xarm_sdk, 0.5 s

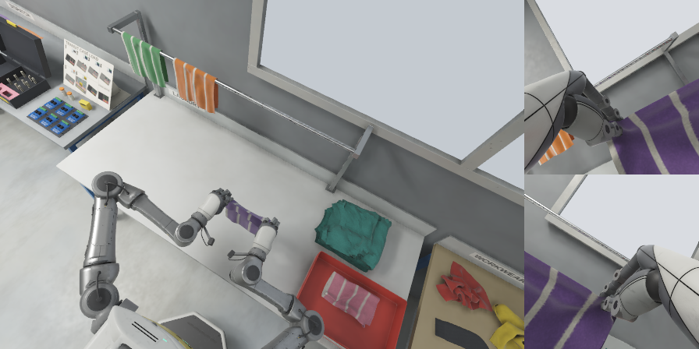R 630 -84 419, 76 10 -64, 64 1 77, 0, tips 17 41 134, 25 52 135, 3 50 134, -12 50 131. L 629 106 419, 76 -10 -64, -64 -1 -77, 0, tips 17 -41 135, 26 -52 135, 9 -54 135, -11 -51 132. Base. Camera 181 -186 1461, 50 19 -84, 50 -86 11
right.set_servo_cartesian([630.5, -83.6, 419.0, 129.8, -3.6, 94.8])
right.set_gripper_position(0)
right.move_thumb(16.9, 40.8, 134.2)
right.move_index(25.4, 52.0, 135.0)
right.move_middle(2.8, 50.5, 134.1)
right.move_ring(-11.6, 49.7, 130.9)
left.set_servo_cartesian([629.1, 105.8, 418.5, -129.9, -4.0, -94.1])
left.set_gripper_position(0)
left.move_thumb(16.9, -40.7, 134.7)
left.move_index(25.7, -51.9, 135.0)
left.move_middle(9.1, -54.3, 135.3)
left.move_ring(-11.4, -51.3, 131.6)
base.move(0.0, 0.0, 0.0)

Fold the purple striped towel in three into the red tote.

right.set_servo_cartesian([630.9, -84.6, 418.8, 129.8, -3.7, 94.9])
right.move_thumb(22.4, 82.3, 110.9)
right.move_index(17.6, 28.3, 121.8)
right.move_middle(5.7, 40.8, 128.4)
right.move_ring(-11.6, 51.0, 131.8)
left.set_servo_cartesian([629.5, 105.5, 418.4, -129.9, -3.9, -94.2])
left.move_thumb(22.8, -85.5, 109.7)
left.move_index(17.5, -28.4, 122.2)
left.move_middle(4.9, -40.3, 128.0)
left.move_ring(-11.4, -51.5, 131.6)
base.move(-4.4, -157.2, -0.1)
